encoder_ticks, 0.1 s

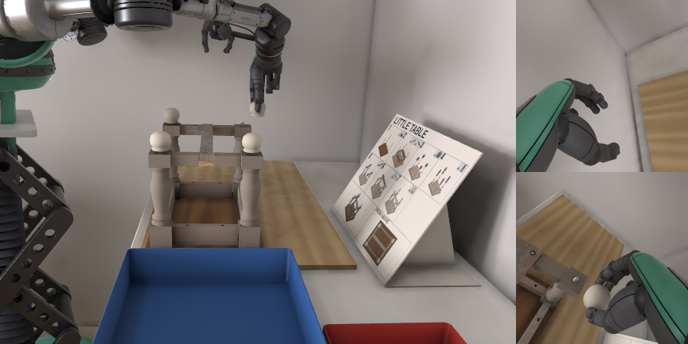R joints 103 50 -103 78 125 -60 -51, 561 -202 283, 0 0 -100, 35 94 0, 32, tips 17 23 124, 22 71 126, 4 69 125, -9 40 66, -21 39 60. L joints 84 42 -54 77 58 -84 25, 636 266 394, 0 0 -100, -100 0 0, 53, tips 15 -12 125, 24 -80 126, 6 -81 126, -10 -40 66, -22 -39 60. Torso joints 325. Base. Camera 25 -1293 459, 43 86 -27, 90 -44 4
3220,2618,873,2936,3471,1365,1468,32,17,23,124,22,71,126,4,69,125,-9,40,66,-21,39,60,2999,2526,1437,2919,2711,1097,2337,53,15,-12,125,24,-80,126,6,-81,126,-10,-40,66,-22,-39,60,325,0,0,2048

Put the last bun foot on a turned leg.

3257,2615,861,2996,3466,1379,1529,18,18,42,120,21,63,125,4,62,122,-9,40,66,-21,39,60,3003,2524,1437,2917,2711,1094,2336,53,15,-12,125,24,-81,126,6,-81,126,-10,-40,67,-21,-39,60,322,0,0,2048
